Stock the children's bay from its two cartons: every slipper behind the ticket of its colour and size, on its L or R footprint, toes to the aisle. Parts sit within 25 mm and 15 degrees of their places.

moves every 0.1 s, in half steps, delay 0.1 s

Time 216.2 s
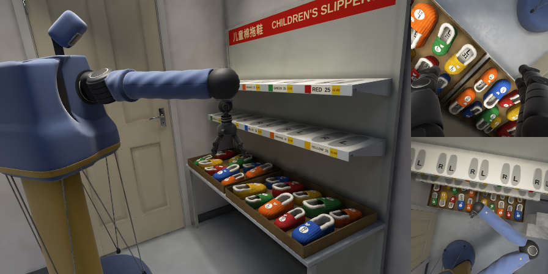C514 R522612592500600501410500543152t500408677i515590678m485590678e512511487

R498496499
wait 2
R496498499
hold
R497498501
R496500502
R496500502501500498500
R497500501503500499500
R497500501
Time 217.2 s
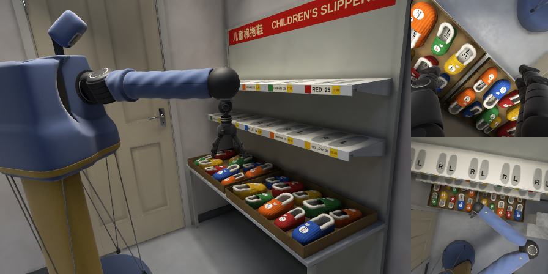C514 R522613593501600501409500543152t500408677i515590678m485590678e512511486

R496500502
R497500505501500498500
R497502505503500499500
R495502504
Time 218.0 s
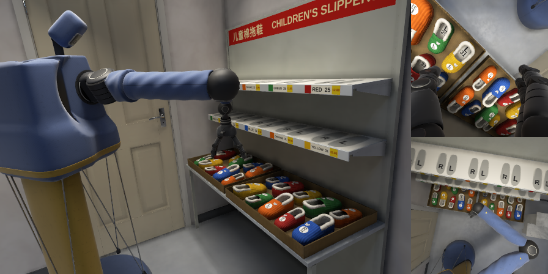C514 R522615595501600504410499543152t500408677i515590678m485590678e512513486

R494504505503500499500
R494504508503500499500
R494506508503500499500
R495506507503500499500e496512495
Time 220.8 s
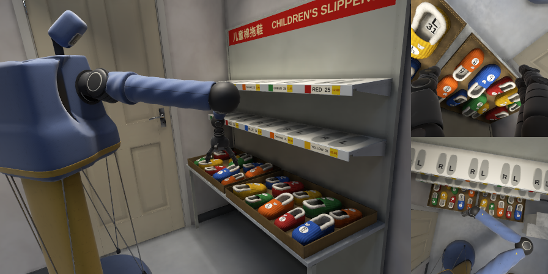C514 R512632617502597526409492540152t500408677i515590678m485590678e512525490

R484508523506500499500e499518504
R485508526506500499500e501514506
R485508526507500500500e501508506
R483508525507500500500e501508506
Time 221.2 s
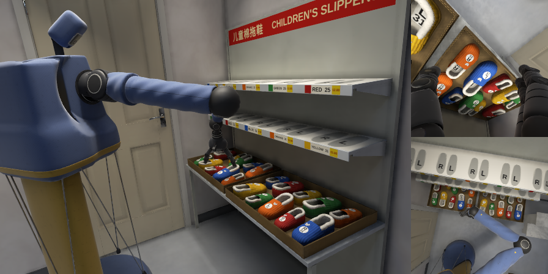C514 R509635622502595530408490539152t500408677i515590678m485590678e512529492

R483506525506498499500e503508507
R483506525506498499500e503506509
R482506526506500499500e505502511
R482506526506500499500e504504508
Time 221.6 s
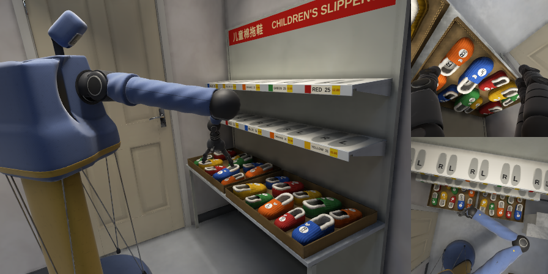C514 R506637628502594534408489537152t500408677i515590678m485590678e513531494

R485504526506498499500e504502508
R482506526507498500500e503502509
R482504526506498499500e505502511
R482504526507498497500e505500511
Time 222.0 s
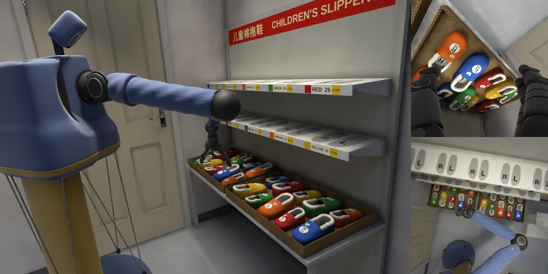C514 R502639634502593538408488536152t500408677i515590678m485590678e514533497

R483502525507500497500e505498511
R483502525506500499500e505500513
R482500526506498499500e505502511
R482500526506498499500e504504512
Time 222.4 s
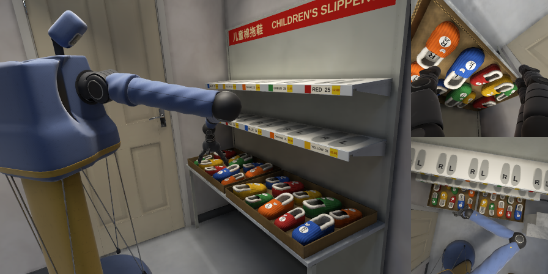C514 R499640640503591541407488535152t500408677i515590678m485590678e515534501

R483502525506498499500e505500511
R483500525506498499500e505498513
R483500525506500499500e505498513
R483498525506500499500e505498513
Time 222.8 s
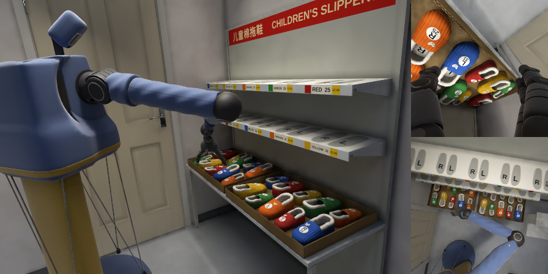C514 R496641645503589545407487533152t500408677i515590678m485590678e516535504

R484498523506498499500e505496513
R484498523507498497500e505494513
R485498521e506496512
R485498521504498498500e506496516
